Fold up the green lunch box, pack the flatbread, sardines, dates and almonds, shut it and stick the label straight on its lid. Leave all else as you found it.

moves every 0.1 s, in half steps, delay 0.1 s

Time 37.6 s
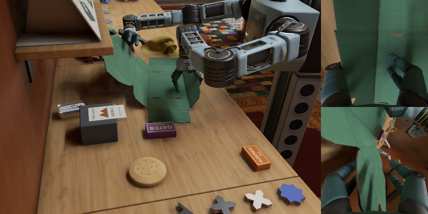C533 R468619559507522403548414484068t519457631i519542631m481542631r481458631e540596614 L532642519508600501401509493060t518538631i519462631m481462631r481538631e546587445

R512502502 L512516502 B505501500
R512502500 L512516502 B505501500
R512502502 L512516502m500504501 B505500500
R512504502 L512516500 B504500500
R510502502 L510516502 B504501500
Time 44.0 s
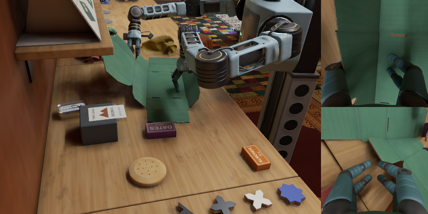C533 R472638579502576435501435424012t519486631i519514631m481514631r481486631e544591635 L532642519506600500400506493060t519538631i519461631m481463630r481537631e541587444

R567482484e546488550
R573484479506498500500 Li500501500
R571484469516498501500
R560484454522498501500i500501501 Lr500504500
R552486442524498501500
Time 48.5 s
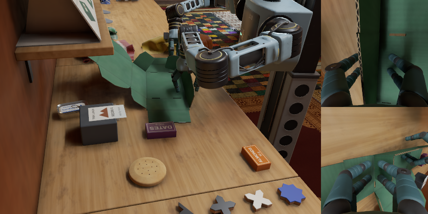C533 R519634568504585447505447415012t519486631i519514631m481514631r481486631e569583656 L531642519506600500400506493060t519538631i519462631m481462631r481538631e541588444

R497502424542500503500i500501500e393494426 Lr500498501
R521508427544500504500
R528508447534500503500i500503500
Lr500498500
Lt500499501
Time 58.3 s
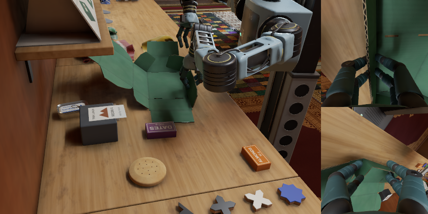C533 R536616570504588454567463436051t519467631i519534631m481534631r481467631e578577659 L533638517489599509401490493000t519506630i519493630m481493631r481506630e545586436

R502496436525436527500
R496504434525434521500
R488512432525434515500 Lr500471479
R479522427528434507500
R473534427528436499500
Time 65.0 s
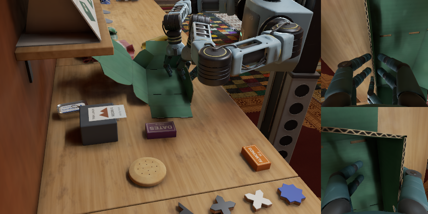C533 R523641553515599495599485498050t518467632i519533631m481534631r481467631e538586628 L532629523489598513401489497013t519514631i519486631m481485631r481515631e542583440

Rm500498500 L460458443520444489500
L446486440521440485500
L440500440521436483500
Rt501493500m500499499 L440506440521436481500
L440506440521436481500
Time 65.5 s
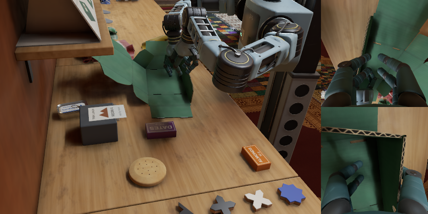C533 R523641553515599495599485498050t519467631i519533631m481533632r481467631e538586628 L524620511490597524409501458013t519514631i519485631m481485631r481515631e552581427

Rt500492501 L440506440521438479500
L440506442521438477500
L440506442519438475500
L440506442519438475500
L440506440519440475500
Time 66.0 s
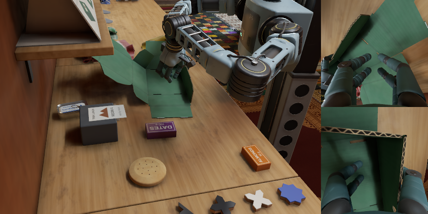C533 R523642553515599495599485498050t519467631i519533631m481533631r481467631e538586628 L511620498492593535441524423013t519514631i519485631m481485631r481515631e561583420

L440506440519440473500
Rm500500501 L440506442519440471500
L440508442517440469500
L434510444517442469500e488498508
L424516445517446469500
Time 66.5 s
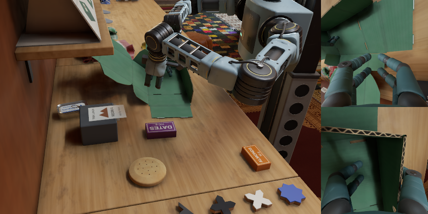C533 R523642553515599495599485498050t519467631i519533631m481534631r481467631e538586628 L498621485494589545487544411013t519514631i519485631m481485631r481515631e563584418

Rm500499500 L407526461513456474500
L395540478509472484500
Rt500492501m500499499 L400554500502486492500
L419564515
L445570524
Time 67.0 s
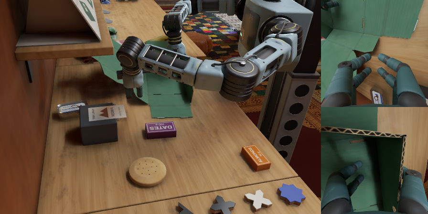C533 R523642553515599495599485498050t519467631i519533631m481534631r481467631e538586628 L479627478496585552520552417013t519514631i519485631m481485631r481515631e553586426

L467572527
Rt501491502 L481558523
L491536516
hold
hold
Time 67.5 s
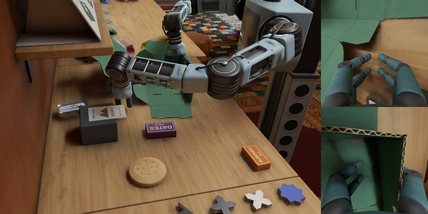C533 R523641553515599495599485498050t519467631i519533631m481533631r481467631e538586628 L471639482496586551521551417013t519514631i519485631m481485631r481515631e547590435

hold
Rt500490501m500500501
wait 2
L498502502
Rm500499500
L498502504
Rm500498500
hold
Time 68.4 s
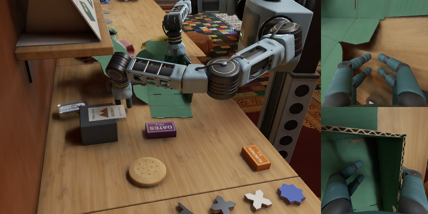C533 R524641553515599495599485498050t519467631i519533631m481534631r481467631e538586628 L471639482495586551521551417013t519514631i519485631m481485631r481515631e547590435

Rt500490500
hold
L504508506504502502500
L509514516512506506500
L519510521516508507500
Rm500499499 L527498519516508507500
L537484515516508507500
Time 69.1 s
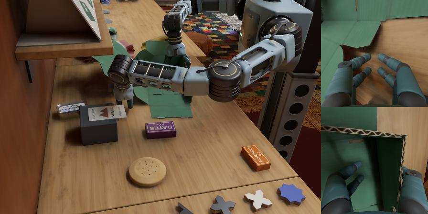C533 R524642553515599495599485498051t519466631i519533631m481534631r481467631e538586628 L472640484494583556517556419013t519514631i519485631m481485631r481515631e549592433

L544478514520508509500
Rt500490502m500499500 L551478516520510509500
L561484522516508507500
L567486528506506504500
L569486536494502500500i500499500
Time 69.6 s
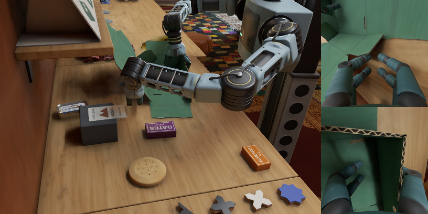C533 R524642553515599495599485498050t519467631i519533631m481533631r481467631e538586628 L482636488493575566509566426012t519514631i519486631m481485631r481515631e557594425

L560486548484502497500
L544484560478502497500
L536490567474502497500
Rm500500501 L535494571472500497500i500498501m500499500
Rt499492501 L530500569468500497500
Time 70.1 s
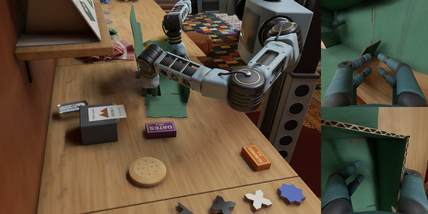C533 R523641553515599495599485497052t519465631i519533631m481533631r481467631e538586628 L494632498494581558508558419012t519514631i519486631m481486631r481515631e559591422

L514502569464500497500
Rt499493501 L490508570460500497500
L470516569458500497500
L466518553466500497500i500501500m500497501
Rt499494501 L477512529
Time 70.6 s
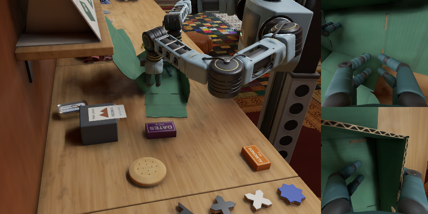C533 R523641553514599496599486497052t519465631i519533631m481533632r481467631e538586628 L496633512496594535509535407014t519514631i519485632m481488631r481515631e546588435

L490506512490500500500
Rt499494501m500500499 Lm500496501
hold
Rt499495501
hold
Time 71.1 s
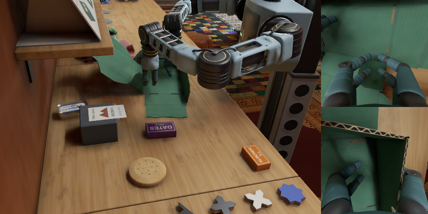C533 R523641553514599496599486497052t518465631i519533631m481534631r481467631e538586628 L493635515497597525509525404013t519514631i519486631m481486631r481515631e542586442

hold
L498504500
Rt499495501 L498506498
Rt500496501
hold
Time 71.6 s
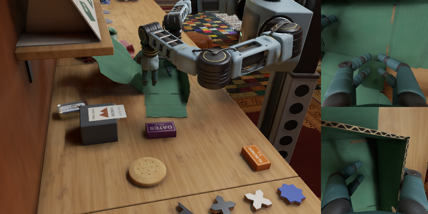C533 R523641553514599496599486497052t518465631i519533631m481534631r481467631e538586628 L493635515497597525509526404013t519514631i519486631m481484631r481515631e542586442

Rm500500501
hold
Rm500499501 Lm500501500
Rt499496501 L502500496506502500500
Rt499497501 L513492476522506501500
L524484449538510501500m500501500
Rm500499500 L529480417536508501500
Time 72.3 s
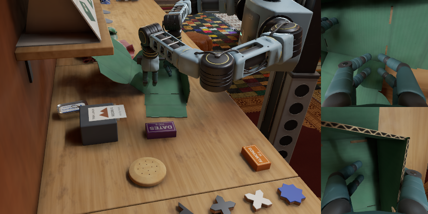C533 R523642553514599495599486498051t518466631i519533631m481534632r481467631e538586628 L494634513497595532507532406013t519514631i519486631m481485631r481515631e543587439

L530478395528504503500
L534476387518502501500
Rm500498499 L548476396514502500500
L577480423518502501500
L606482452524500501500
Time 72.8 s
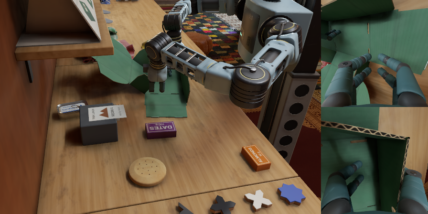C533 R523642553514599496599486497051t518466631i519533631m481533631r481467631e538586628 L502628492497587549504550413013t519514631i519486631m481485631r481515631e562588420

Rt500497501 L627484472528500499500
L633486481528502499500
L634494489526502499500
Rm500501500 L628510499520502499500
L602536512
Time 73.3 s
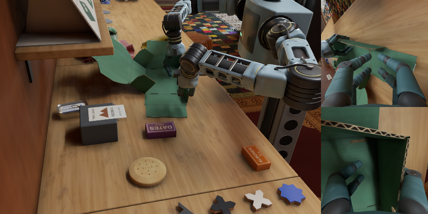C533 R523642553514599495599485498051t519466631i519533631m481532631r481467631e538586628 L529625486495576565503565424013t519514631i519486631m481485631r481515631e590580407

Rt499498501 L569560522506502498500
L533576527
Rm500500501 L503578526
L469560521500500498500
Rm500500501 L441538518
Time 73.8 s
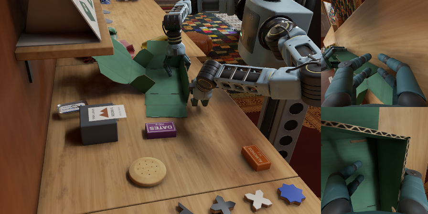C533 R523642553514599496599486498051t519466631i519533631m481534631r481467631e538586628 L539638491496573568503568427013t519515631i519486631m481485631r481515631e599577406

L423516519494500500500
Rt499499501 L419504525490500500500e417538519
L425496539482498499500e409534527
L432492554476498499500e399528536
Rm500499499 L438490564472498499500
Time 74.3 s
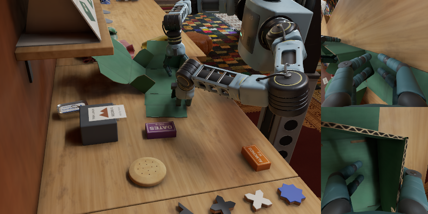C533 R523642553514599496599486497051t518466631i519533631m481534632r481467631e538586628 L525640495497576565504565424013t519515631i519486631m481486631r481515631e583586410

L442490568470498499500
L450490568466500501500m500499500
L463488571462500501500
Rt500498501 L491488576456500498500i500499500
L515490573456498498500
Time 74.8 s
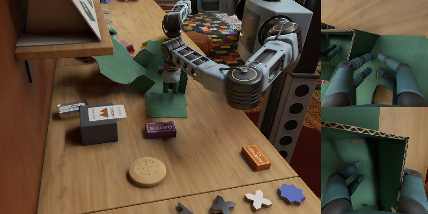C533 R523642553514599496599486497050t518467631i519533631m481533631r481467631e538586628 L513638510498591542504542410012t519515631i519486631m481485631r481515631e559590422

L520494551468498501500
Li500498500
L506500508
Rm500500501
hold
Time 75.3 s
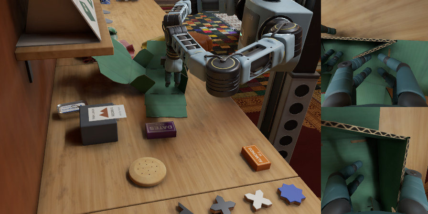C533 R523642553514599496599486498050t519467631i519533631m481533631r481467631e538586628 L516637518498597526505526404013t519515631i519485631m481485631r481515631e547588434

Rm500500501
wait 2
L502502500
Rm500499500 Li500500499
hold
Rm500499499
hold
Rt499498502
Lt500502500i500498501m500499500r500501500
L490490488508502500500t500514500i500484501m500487500r500513500
Rt499498501 L473472467520502501500t500513500i500482500
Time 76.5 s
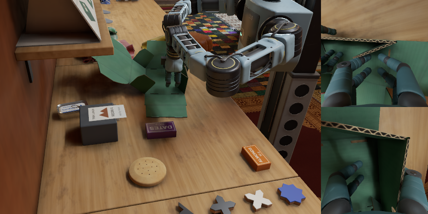C533 R523641553514599496599486498050t518467631i519533631m481534631r481467631e538586628 L516637518498596526505526404015t519516631i519485631m481485631r481515631e547588434

L464440457i500482500
L463410459508500500500i500490499
L455404468482500499500i500499500
Rm500499501 L441420476456500498500i500504500m500499500
L437464482444500496500
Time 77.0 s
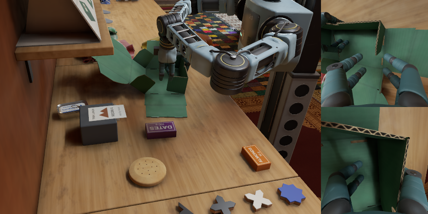C533 R523642553514599496599486497051t518466631i519533631m481534631r481467631e538586628 L508621510498596529504529404044t519528631i519467631m481473631r481528631e550584429

L444510486448500498500
L462552491462500499500i500502500
L480576495
L492570498
Rt500498501 L500546500
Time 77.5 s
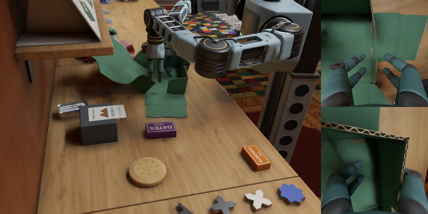C533 R523642553514599496599486498050t518467631i519533631m481533632r481467631e538586628 L499626507501600501504501400040t519528631i519471631m481472631r481528631e540579443

hold
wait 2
Rt500497501m500500499 L500502500m500501500r500499500
Lm500505502r500495502
Lm500512497r500488497
Lm500512497r500488497
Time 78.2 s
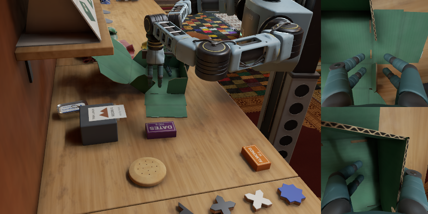C533 R523642553514599495599486498051t519466631i519533631m481533631r481467631e538586628 L499630507500600500504500400040t519528631i519472631m481473632r481527631e540581443

Lm500512497r500488497
Lm500512496r500488496
Lm500511496r500489496
Lm500511495r500489495
Lm500511495r500489495
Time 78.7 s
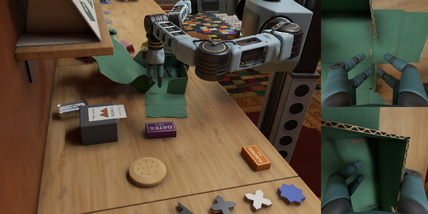C533 R523642553514599495599486498051t519466631i519533631m481533631r481467631e538586628 L499630507500600500504500400040t519528631i519472631m481491627r481510627e540581443

Rm500500501 Lm500511494r500489494
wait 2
L506504500
L514508500
L524514501
Rt499497501 L532520501
